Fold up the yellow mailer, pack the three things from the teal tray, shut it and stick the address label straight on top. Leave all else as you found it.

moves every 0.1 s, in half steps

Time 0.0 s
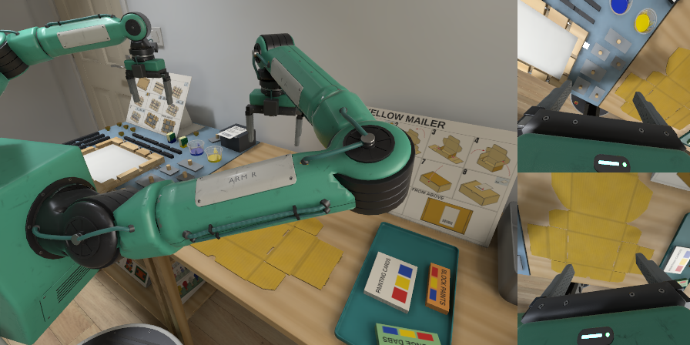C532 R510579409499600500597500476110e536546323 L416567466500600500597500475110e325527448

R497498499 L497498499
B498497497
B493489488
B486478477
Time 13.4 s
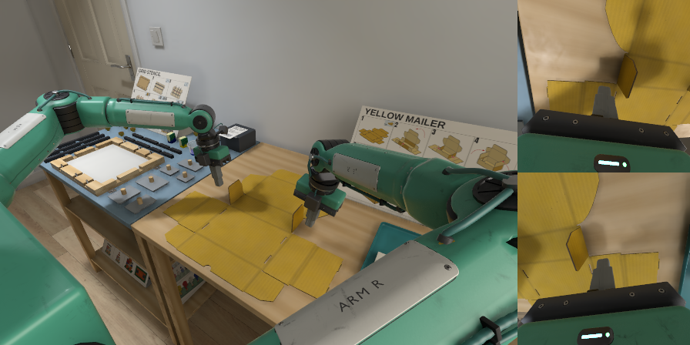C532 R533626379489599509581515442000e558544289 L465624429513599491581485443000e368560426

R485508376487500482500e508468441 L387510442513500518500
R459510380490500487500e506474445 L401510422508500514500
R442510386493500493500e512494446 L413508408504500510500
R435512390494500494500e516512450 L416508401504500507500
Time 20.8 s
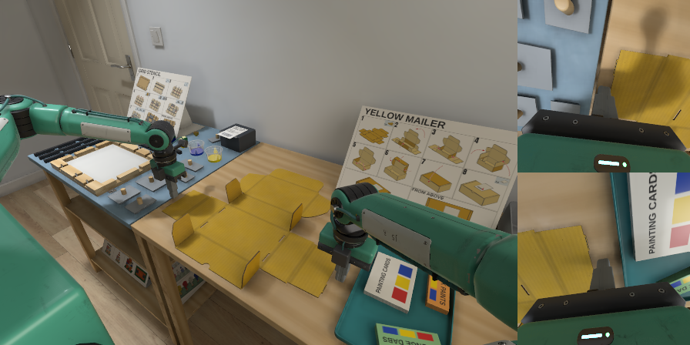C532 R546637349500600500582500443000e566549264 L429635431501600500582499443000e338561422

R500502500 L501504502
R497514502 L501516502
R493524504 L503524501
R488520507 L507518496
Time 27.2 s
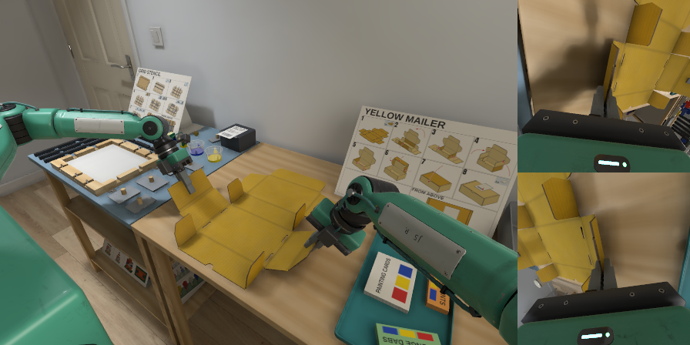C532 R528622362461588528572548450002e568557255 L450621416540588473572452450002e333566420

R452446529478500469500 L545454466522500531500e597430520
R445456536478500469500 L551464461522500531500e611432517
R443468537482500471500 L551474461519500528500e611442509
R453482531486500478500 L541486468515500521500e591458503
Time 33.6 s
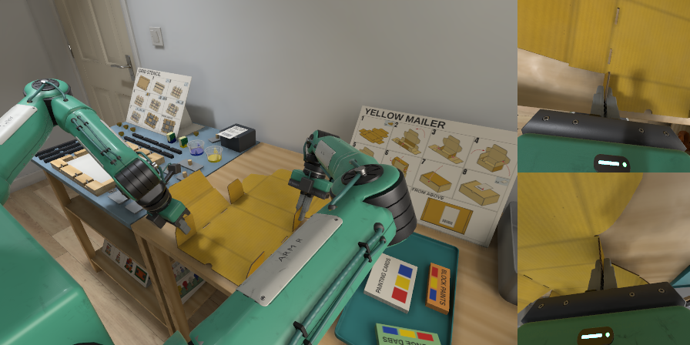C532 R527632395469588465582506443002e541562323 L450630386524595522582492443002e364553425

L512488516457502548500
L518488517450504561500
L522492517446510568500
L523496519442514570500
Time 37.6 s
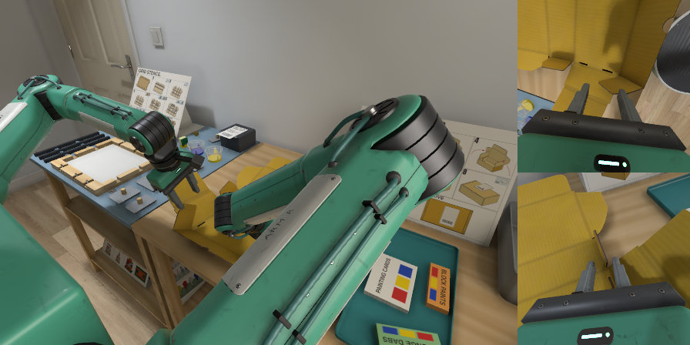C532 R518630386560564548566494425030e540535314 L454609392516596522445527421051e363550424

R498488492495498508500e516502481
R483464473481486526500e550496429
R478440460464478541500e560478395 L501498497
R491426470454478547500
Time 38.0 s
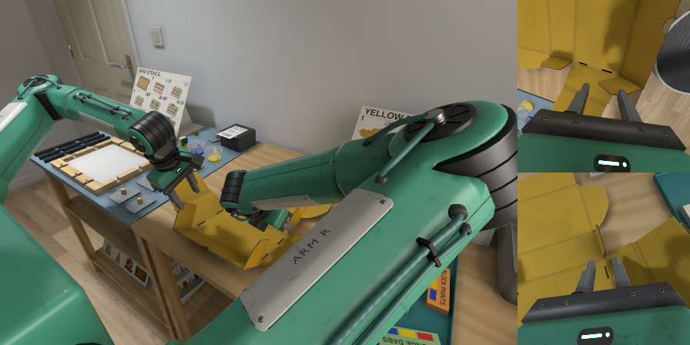C532 R515622380540582540575496434030e547533301 L454609392516596522445527421051e363550424

R507424496449482547500
R525436522451484546500
R541458543453488543500
R555486563460494534500
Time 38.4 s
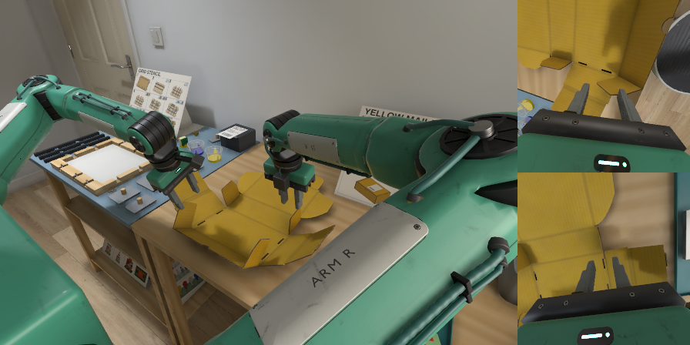C532 R522610387508599510582499442030e551533295 L454609392516596522445527421051e363550424

R553506564470498523500
R532508537
R508500509497500502500
hold
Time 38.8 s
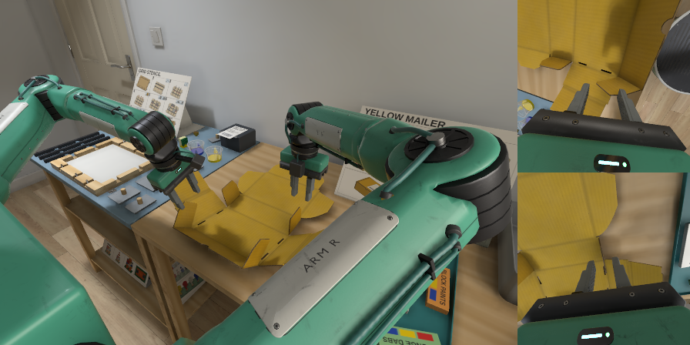C532 R528612394500600500582500443030e549540304 L454609392516596522445527421051e364550424

hold
R502500499
R500502500500500500470 L499502498499500503500
R494506494 L490514492491500508500
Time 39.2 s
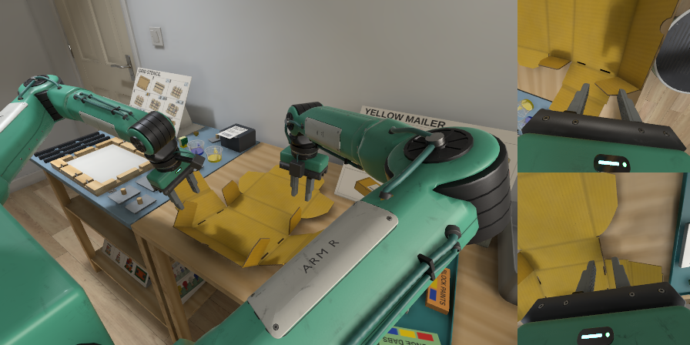C532 R528612394500600500582500443018e549540305 L454610392514597521445525421051e364550424

R488510491 L483528484486502508500
R485512491 L484534482498502501500
R486510492500502500500 L487530482512500493500
R491504494 L493516488511500491500
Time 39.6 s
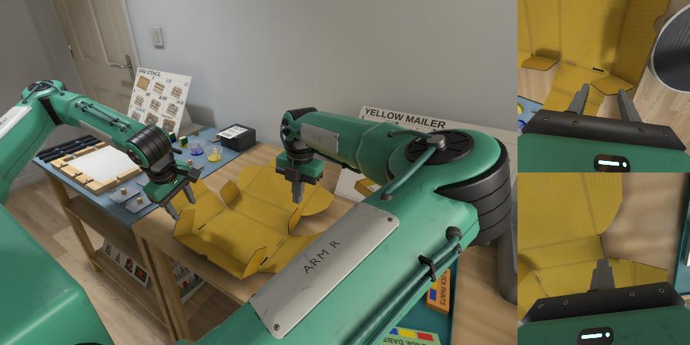C532 R525615393500600500581500442000e549541304 L451616389515597521444526421051e363553425

L497504495
L499498498500500500500
hold
hold
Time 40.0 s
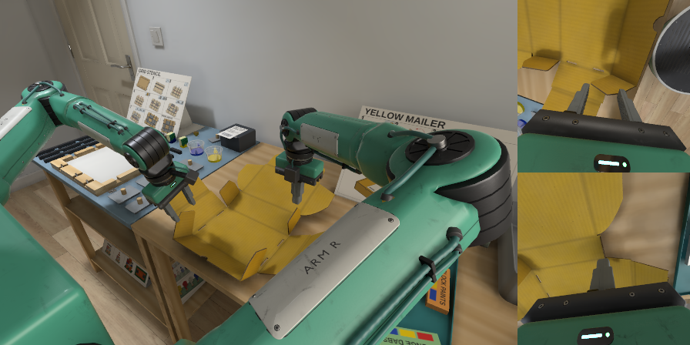C532 R525615393500600500581500442000e549541304 L451617389516596522444527421051e363554425

R502508499 L499500498
R503516498 L500502500
R503522498 L500506500500502500500
R499520494 L501506502
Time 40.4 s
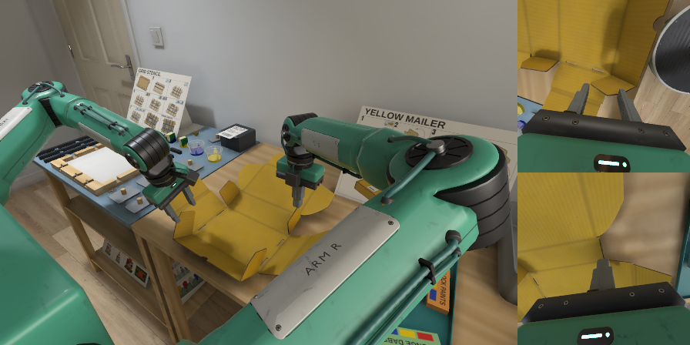C532 R526618393500600500581500442000e550542305 L451617389516596521444527422051e363554425

R484508477e502492492 L508500514
R469500458 L520494530
R462506446 L528496539
R463514443 L531502540
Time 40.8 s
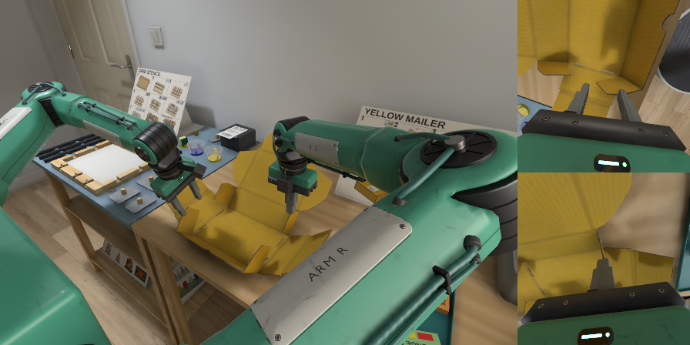C532 R519617384500600501581500442000e551539300 L455616395516596521443526422051e363555425

R464524445 L530508541500500500500
R467530450500502500500 L528516539498498501500e517508501
R467536454 L527524537496498505500e518510503
R473538460 L525532534491500508500e521516504
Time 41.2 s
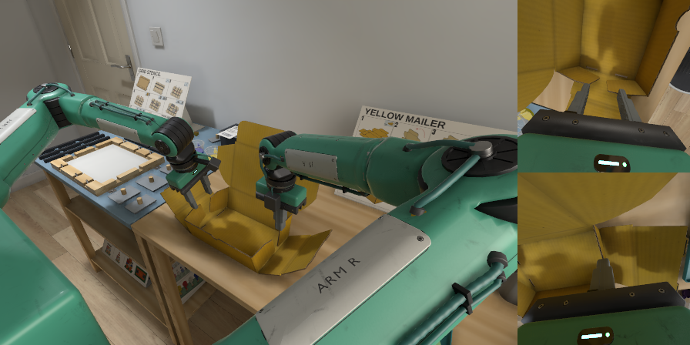C532 R512622374501600501581500442000e553538296 L461618403513597518443522421049e366555425

R485530476 L516534523479500515500
R498510492 L508532509470500520500
R502476499 L502524499479500515500
R506442494501500502500e499476479 L500518496
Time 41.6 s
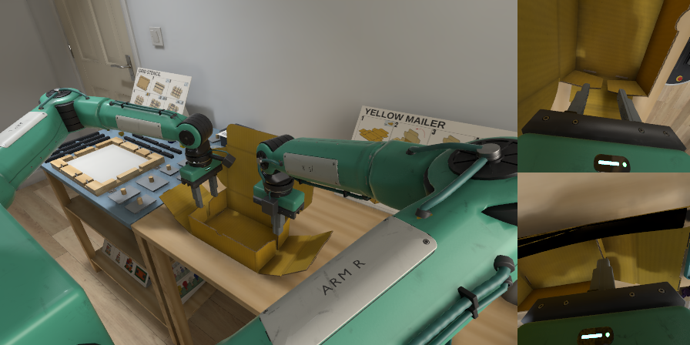C532 R511620372500600501581500442000e554538294 L463621405502600502442502419050e371559426

R530422468512500516500e529488417 L505514490
R562424444522500531500e558522354 L514516484
R586436426527500540500e562552326 L523516476
R590452424527500540500e547568331 L523516476
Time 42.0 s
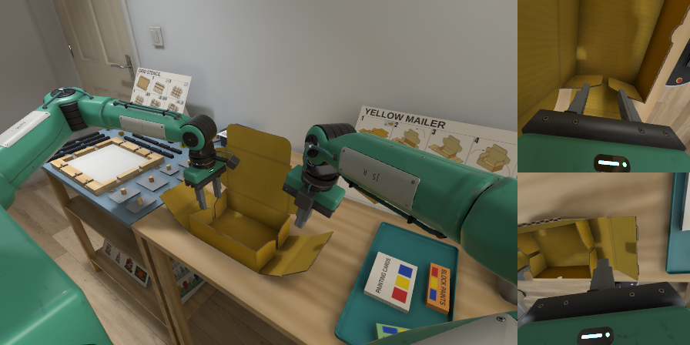C532 R525605360478596516578527444000e563541267 L466621403502600502442503419050e375558426

R589488427526500535500e531584347 L512516485
R587528431525500534500e516588368
R573562443522500531500e506582398
R551584461518500526500e501568436
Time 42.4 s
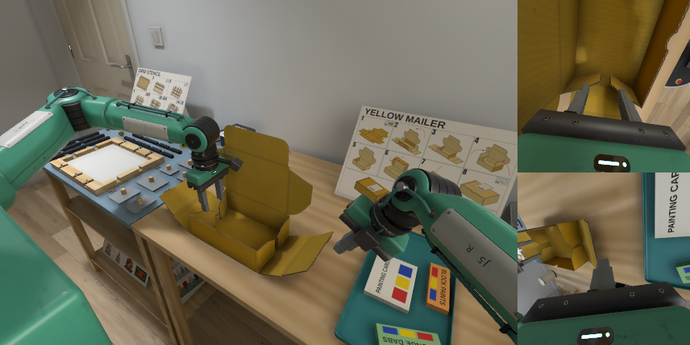C532 R542613347456583533568555451000e567559238 L467621402502600502442503419050e377558426

R503598498512500516500e504544491
R461598528
R458562528
R483520510
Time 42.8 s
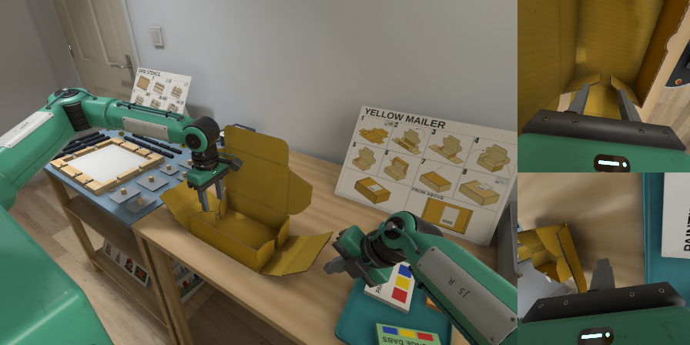C532 R538629350452580536565560453000e569566239 L467621402502600502442503419050e377559426

R497498499500500500500
hold
R498498501
hold
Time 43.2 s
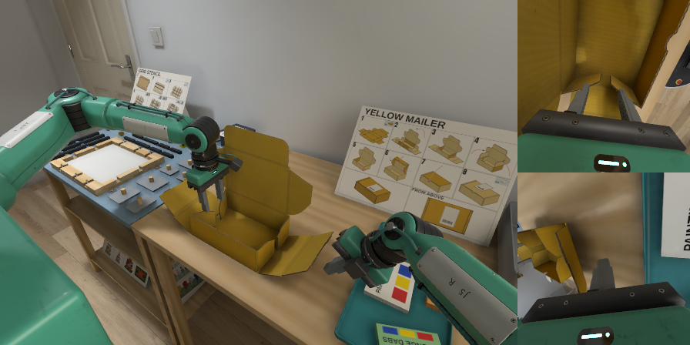C532 R538629350451580536565560453000e569566239 L468621402502600502442503419050e377559426

hold
R497498502
hold
R497498502
hold
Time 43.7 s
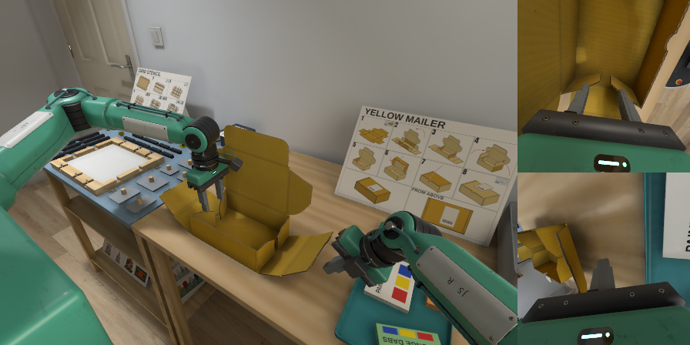C532 R538629350451580536565560453000e569566240 L468621402502600502442503419050e377559426

hold
hold
R470498520500500500540
R442494540500500500540
R431484549499500498540
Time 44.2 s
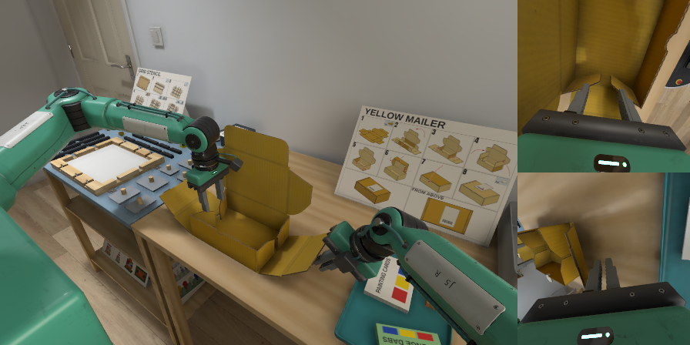C532 R532629354451580536565560453019e569565245 L468621402502600502442503419050e377559426

R433474548500500500537e502478560
R436472544506500506500e500482549
R437474543510500513500
R441476538512500516500
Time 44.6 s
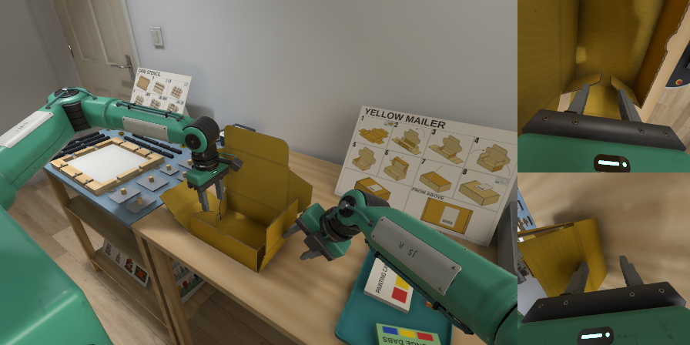C532 R518624364448577538562564455056e569562255 L468621402502600503442503419050e377559426

R446474538512500516500
R449480536509500511500
R451488535502500499500e495486550
R459504530485504472500e481428580
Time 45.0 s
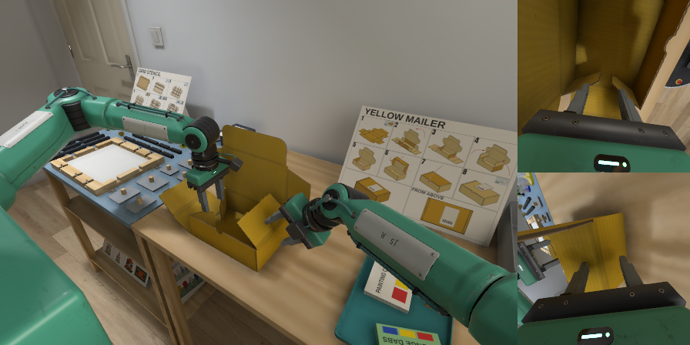C532 R508620372443571542558571459055e569563263 L467621401502600502442503419051e377558426

R479514522473508441500e457374606
R494518520473512421500e429352625
R505522520478514415500e404356634
R513528518489512420500e409402619
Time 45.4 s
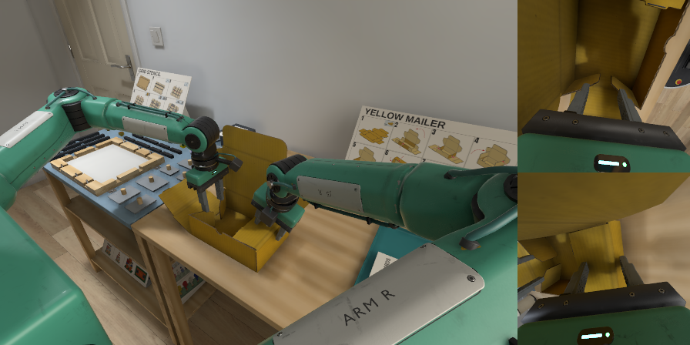C532 R505624376488595530579527445056e556534287 L467621401502600502442503419051e377558426

R518534515498508428500e431460601
R524536509512506451500e471508560
R527530502522502468500e505530520
R527524495524500481500e519538500
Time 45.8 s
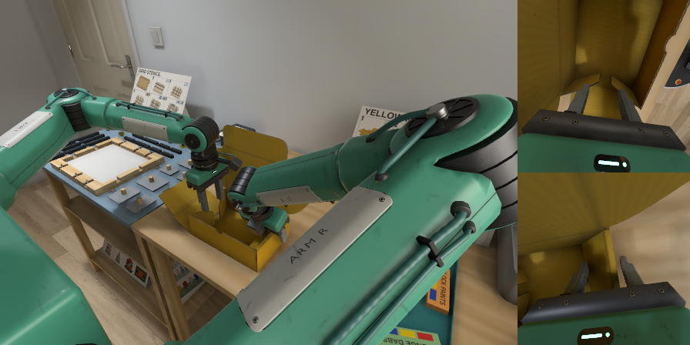C532 R509631378526590536581500442056e548532300 L467621402502600502442503419050e377559426

R524520493519500486500e524538493
Re516528495
R505504497
hold
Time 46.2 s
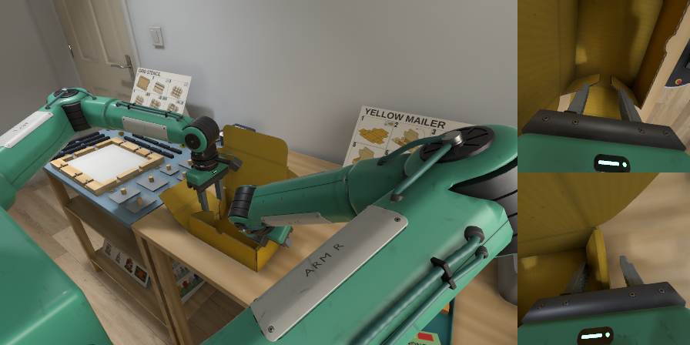C532 R512633377531585543581500442056e551537299 L467621402502600502442503419050e377559426

R502500499
R502500499500500500460
R503500498502500499460
R503498498502500499460
R503498498
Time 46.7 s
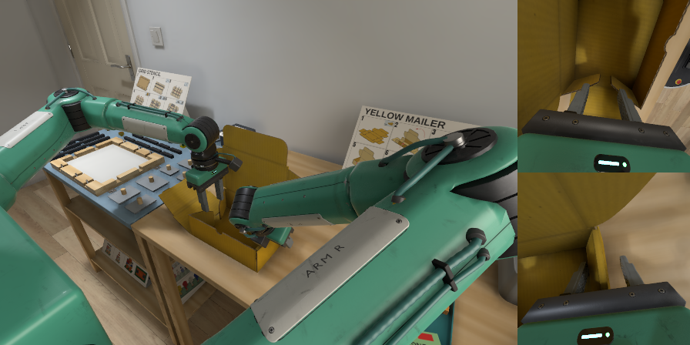C532 R513634377531584544581500442056e552538298 L467621402502600502442503419050e377559426

R502496499
R502494499
R502494499499502498460
R501496497499502498473
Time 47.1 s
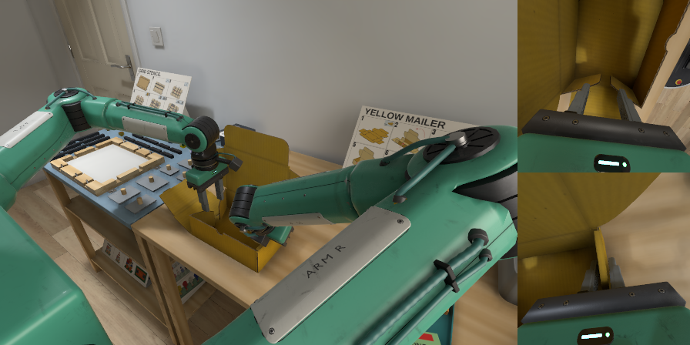C532 R513633377531584544581500442014e551537298 L467621402502600502442503419050e377559426

hold
R500498500500500500500
hold
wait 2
R498510501
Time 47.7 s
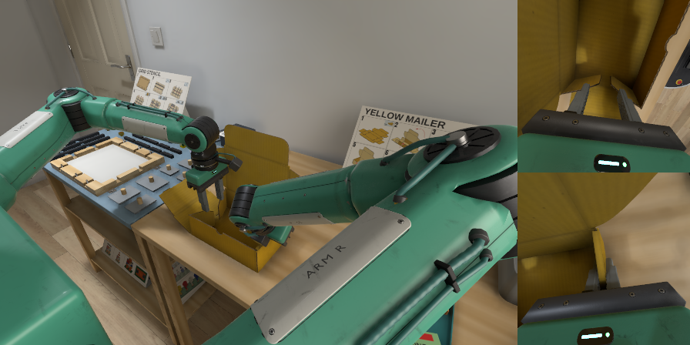C532 R513633377531584544581500442009e552537298 L467621402502600503442504419050e377558426

R497520502
R497532502
R497544502
R497554502
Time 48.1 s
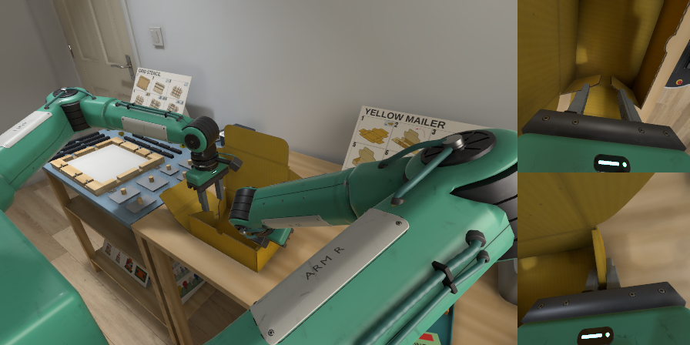C532 R513635377532584544581500442009e552539299 L467621401503600503442504419050e377559426

R497550499
R500546500
hold
hold
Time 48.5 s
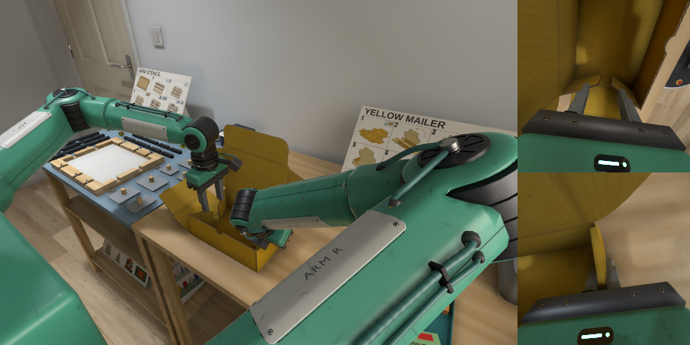C532 R512636377530585542581500442009e552540300 L467621401503600503442504419050e377559426

R499534503 L495492503498500501507
R499524503 L485470509497494502500
R499518503 L456452527483466499500
R499512503 L427442542468436494500e390494500
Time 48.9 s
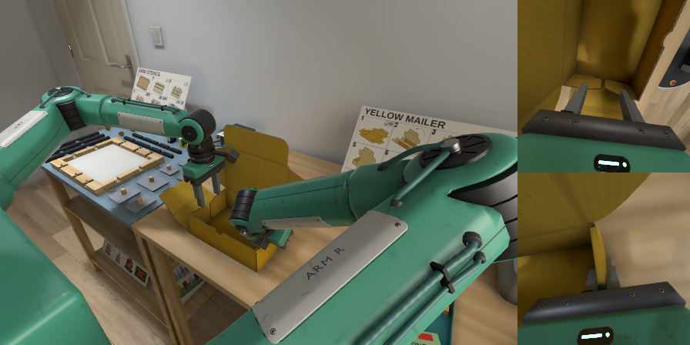C532 R512636377530585542581500442009e552539299 L463616404502600497450499413057e371558426

L411442554461420493500
R499510503 L411444554459418495500
L416458554459418495500
L420480554461418493500
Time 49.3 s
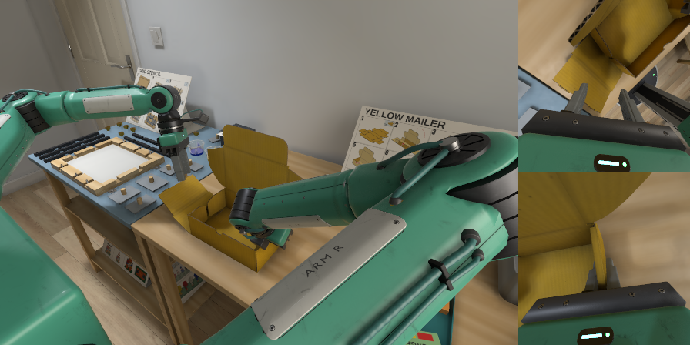C532 R512636377530585542582500442009e552539299 L444605416517595473507472404057e343560423

L423510554461420493500e386532464
L424538556459420495500e390536457
L438562548461422493500
L457580533466432495500
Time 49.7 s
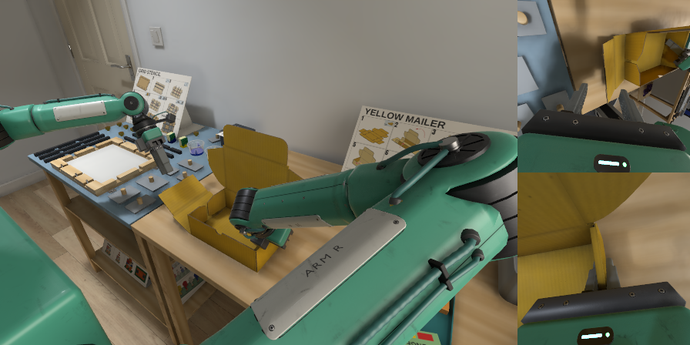C532 R512636377530585542582500442009e552539299 L429611427541584464555446436057e319568414

L498594504479458496500
L531592478493484500500
L532560476
L513520487
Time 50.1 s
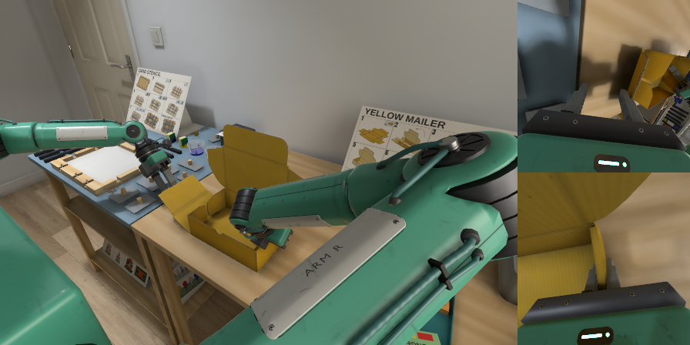C532 R512636377530586542582500442009e552539299 L431629426549580465565439454057e318575413

L501500497502500499500
hold
L507498496
L532498476e523492511
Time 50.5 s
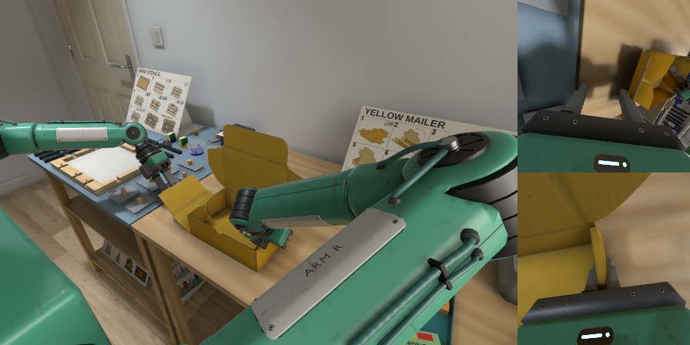C532 R512636377530586542582500442009e552539299 L432629426550579465565439454057e318575413

L560494456e542488523
L573480446e554486528
L580470439500500500500
L572464449496500493500
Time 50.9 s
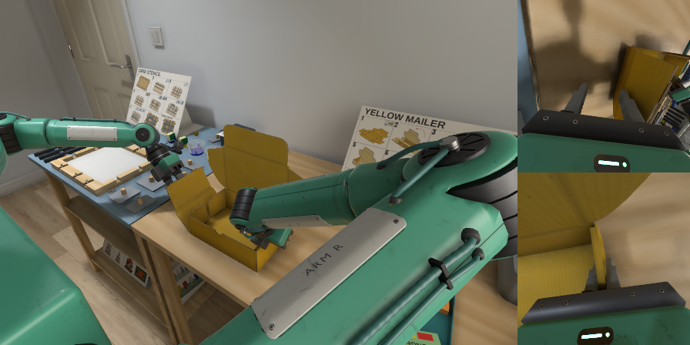C532 R512636377530586542581500442009e552539299 L446625416550580465565439454056e327572418

L563468454492500486500
L555474459488500484500
L551474461487500482500
L550482463e531502512
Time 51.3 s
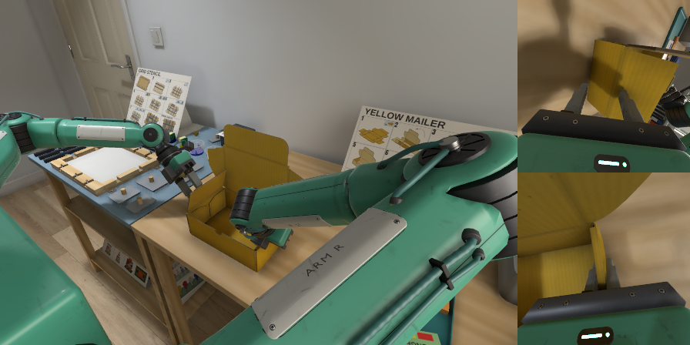C532 R512636377530586542581500442009e552539299 L458619407558571459558429459056e334573421

L547490466502500499500e544486515
L538502474522496521500e567450518
L525514487546492545500e597410516
L519520500565488552500e617390508
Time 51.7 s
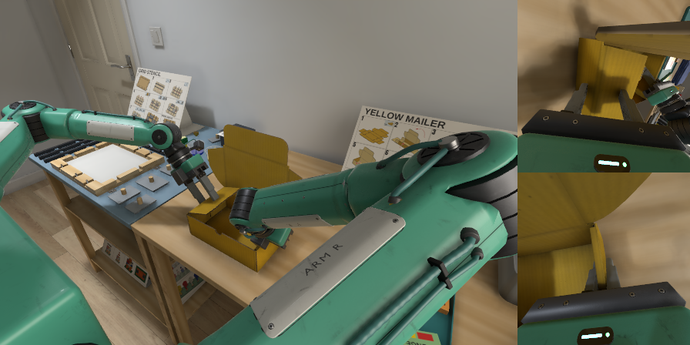C532 R512636377530586542581500442009e552539299 L466620402548584472568445451056e348563424

L518524510574486548500e636392496
L515530517574490537500e631416488
L510534520566494523500e612446483
L500534523551496504500e562478490
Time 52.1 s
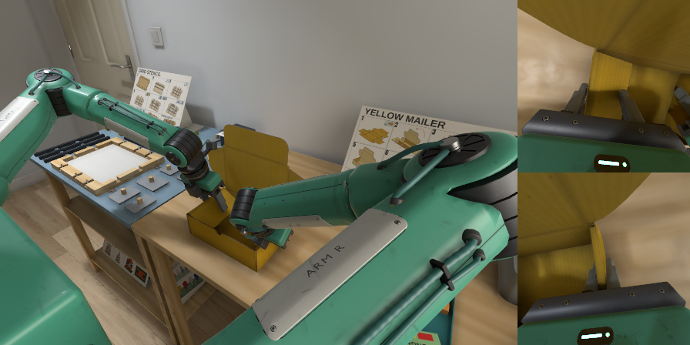C532 R512636377530586542581500442009e552539300 L469626405523595522581494442057e373545423

L492530526538498489500
L486524523526498484500
L485520518518500487500
L491512512510500494500
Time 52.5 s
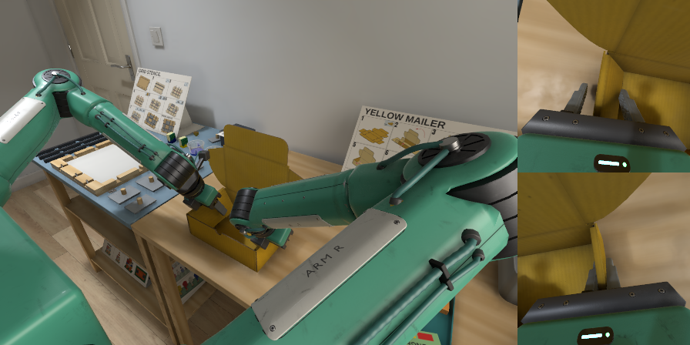C532 R512636377530586542581500442009e552539299 L467631409531585542581499442057e374547423

L496506505
hold
hold
L498500501500500500460
